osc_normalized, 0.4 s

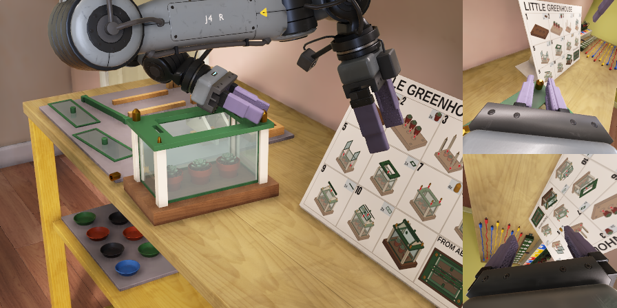R 405 -304 262, 32 -22 -92, 56 83 0, 94. L 291 25 174, 79 -48 -38, -52 -85 1, 26. Base. Camera -17 -1251 688, 18 89 -42, 98 -20 0

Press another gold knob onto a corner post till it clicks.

[0.000, 0.000, 0.000, 0.000, 0.000, 0.000, -1.00, 0.038, -0.026, 0.085, 0.000, 0.000, 0.000, 0.44, 0.000, 0.000, 0.000]
